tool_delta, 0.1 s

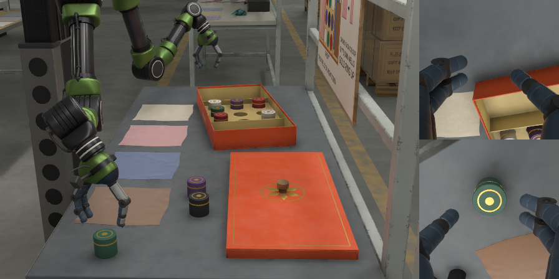R -248 586 1125, 0 100 0, -93 0 38, 71, tips 0 -45 146, 12 43 147, -12 43 147. L -17 535 2442, 0 100 1, 98 0 -22, 50, tips 0 34 145, 12 -33 147, -12 -33 147. Base. Camera 1480, -1 34 94, 100 2 0

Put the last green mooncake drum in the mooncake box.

R500500503500500500501t500500500i500500500m500499500 L500500500500500500499t500500500i500501500m500501500 B500500500
